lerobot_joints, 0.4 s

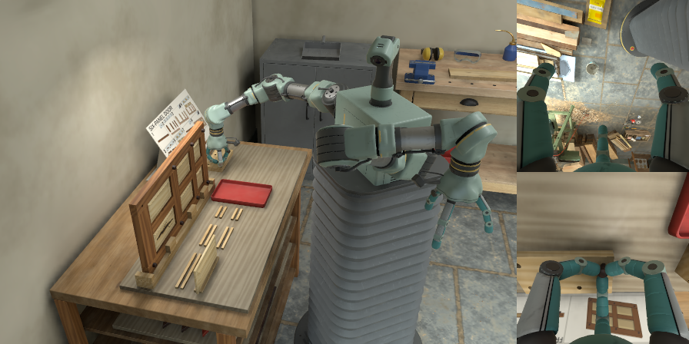R joints 53 76 -77 65 114 -77 -15, 384 -646 870, 0 1 -100, 91 41 0, 10, tips 0 -13 132, 11 6 131, -11 6 132. L joints 116 14 52 123 9 124 78, 132 487 1283, 0 0 -100, 0 -100 0, 142, tips 0 82 147, 71 -41 147, -71 -41 147. Torso joints 462. Base. Camera 846 1193 2012, -28 -80 -53, -94 35 -3
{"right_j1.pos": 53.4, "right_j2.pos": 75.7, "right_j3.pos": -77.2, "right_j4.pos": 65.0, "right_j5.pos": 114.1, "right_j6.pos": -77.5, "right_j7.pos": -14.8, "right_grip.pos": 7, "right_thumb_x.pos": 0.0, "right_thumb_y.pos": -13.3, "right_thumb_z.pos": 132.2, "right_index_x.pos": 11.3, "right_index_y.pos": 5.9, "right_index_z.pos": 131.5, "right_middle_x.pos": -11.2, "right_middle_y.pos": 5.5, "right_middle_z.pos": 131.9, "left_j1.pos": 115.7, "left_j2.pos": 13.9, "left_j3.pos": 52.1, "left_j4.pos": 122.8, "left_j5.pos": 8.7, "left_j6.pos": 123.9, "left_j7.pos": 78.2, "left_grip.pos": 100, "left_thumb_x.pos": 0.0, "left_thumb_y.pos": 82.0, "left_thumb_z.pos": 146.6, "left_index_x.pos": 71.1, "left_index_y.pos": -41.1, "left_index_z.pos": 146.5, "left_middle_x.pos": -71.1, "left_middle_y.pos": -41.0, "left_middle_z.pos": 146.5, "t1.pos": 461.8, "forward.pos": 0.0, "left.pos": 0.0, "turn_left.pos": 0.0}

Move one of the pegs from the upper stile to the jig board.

{"right_j1.pos": 53.1, "right_j2.pos": 75.6, "right_j3.pos": -77.2, "right_j4.pos": 64.9, "right_j5.pos": 113.9, "right_j6.pos": -77.0, "right_j7.pos": -14.9, "right_grip.pos": 0, "right_thumb_x.pos": 0.0, "right_thumb_y.pos": -8.1, "right_thumb_z.pos": 129.4, "right_index_x.pos": 3.9, "right_index_y.pos": 1.5, "right_index_z.pos": 126.4, "right_middle_x.pos": -4.1, "right_middle_y.pos": 1.1, "right_middle_z.pos": 127.3, "left_j1.pos": 115.7, "left_j2.pos": 13.9, "left_j3.pos": 52.1, "left_j4.pos": 122.9, "left_j5.pos": 8.7, "left_j6.pos": 123.9, "left_j7.pos": 78.2, "left_grip.pos": 100, "left_thumb_x.pos": 0.0, "left_thumb_y.pos": 82.0, "left_thumb_z.pos": 146.6, "left_index_x.pos": 71.1, "left_index_y.pos": -41.1, "left_index_z.pos": 146.5, "left_middle_x.pos": -71.1, "left_middle_y.pos": -41.0, "left_middle_z.pos": 146.5, "t1.pos": 461.8, "forward.pos": -0.1, "left.pos": 0.0, "turn_left.pos": 0.0}
